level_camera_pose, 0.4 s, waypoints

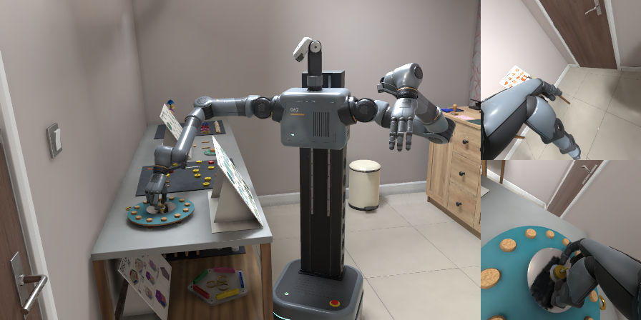R -367 701 1631, -2 100 1, -33 0 -94, 18, tips 16 23 107, 26 70 109, 6 44 71, -13 41 63. L 482 386 1338, 0 100 0, 40 0 92, 96, tips 17 13 122, 29 -106 123, 6 -107 125, -18 -107 121. Base. Camera 736, -2 30 95, 100 5 0
R408675658498600501467500406018t500500500i500500500m500500500r500500500 L621597584500600500540500592096t500500500i500500500m500500500r500500500 B500500500

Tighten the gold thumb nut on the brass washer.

R409675657499600501522501402018m500500504r500500503 L620597584
